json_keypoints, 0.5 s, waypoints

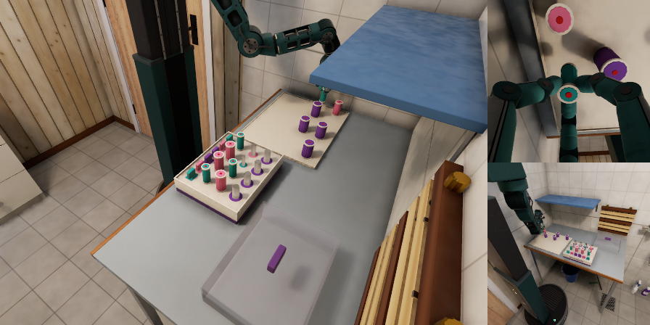R 469 330 948, 0 0 -100, -53 -85 0, 16, tips 0 -16 151, 14 8 151, -14 8 151. Base. Camera 776 -705 1468, -41 60 -68, 81 59 4
{"arm": {"points": [469.2, 330.0, 1068.1, 478.7, 345.3, 948.1, 459.8, 314.9, 948.1], "thumb": [0.0, -16.3, 150.9], "index": [14.3, 8.2, 151.0], "middle": [-13.7, 7.9, 150.6]}, "base": [0.0, 0.0, 0.000]}

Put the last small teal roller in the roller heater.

{"arm": {"points": [464.7, 249.1, 1117.9, 471.3, 257.1, 997.9, 458.3, 240.6, 998.0], "thumb": [0.0, 4.9, 138.6], "index": [-12.7, -7.4, 131.5], "middle": [13.1, -7.6, 131.2]}}
